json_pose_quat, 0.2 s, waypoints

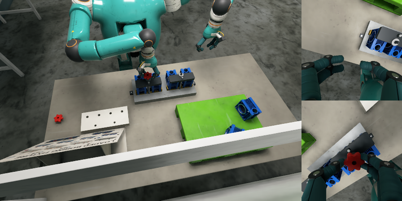R 392 48 174, 0 0 -100, -59 -81 0, 32, tips 0 -24 144, 12 26 146, -12 26 146. L 304 380 221, 0 0 -100, 26 -97 0, 33, tips 0 26 129, 12 -25 131, -12 -24 130. Base. Camera 916 -20 822, -50 7 -87, 17 99 -1
{"right": {"position": [0.392, 0.048, 0.174], "rotation": [0.000, -0.951, 0.308, -0.002], "gripper": 0.032, "thumb": [0.000, -0.024, 0.144], "index": [0.012, 0.026, 0.146], "middle": [-0.012, 0.026, 0.146]}, "left": {"position": [0.304, 0.380, 0.221], "rotation": [0.001, -0.991, -0.131, -0.001], "gripper": 0.033, "thumb": [0.000, 0.026, 0.129], "index": [0.012, -0.025, 0.131], "middle": [-0.012, -0.024, 0.130]}, "base": [0.000, 0.000, 0.000]}

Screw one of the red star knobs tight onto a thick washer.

{"right": {"position": [0.392, 0.048, 0.165], "gripper": 0.018, "thumb": [0.000, 0.007, 0.129], "index": [0.012, -0.001, 0.136], "middle": [-0.012, -0.001, 0.136]}, "left": {"index": [0.012, -0.025, 0.130]}}
